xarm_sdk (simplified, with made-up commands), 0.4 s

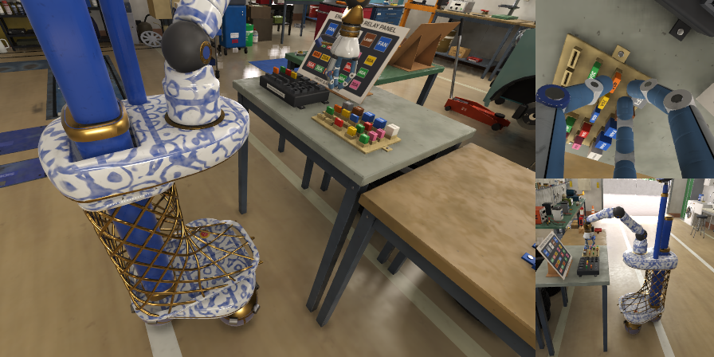R 553 -27 959, -1 0 -100, 100 1 -1, 15, tips 0 -23 147, 10 6 147, -11 6 147. Base. Camera -129 -655 1254, 44 64 -63, 85 -52 7
arm.set_servo_cartesian([552.8, -27.5, 958.8, -179.5, -0.3, 90.4])
arm.set_gripper_position(90)
arm.move_thumb(0.0, -22.5, 146.9)
arm.move_index(9.9, 5.7, 147.0)
arm.move_middle(-10.8, 6.5, 147.3)
base.move(0.0, 0.0, 0.0)

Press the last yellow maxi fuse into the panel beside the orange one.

arm.set_servo_cartesian([558.8, -92.8, 940.2, -179.6, 0.0, 90.4])
arm.set_gripper_position(89)
arm.move_thumb(0.0, -22.6, 146.9)
arm.move_index(9.3, 5.2, 147.0)
arm.move_middle(-10.9, 6.6, 147.3)
base.move(0.1, 0.0, 0.0)
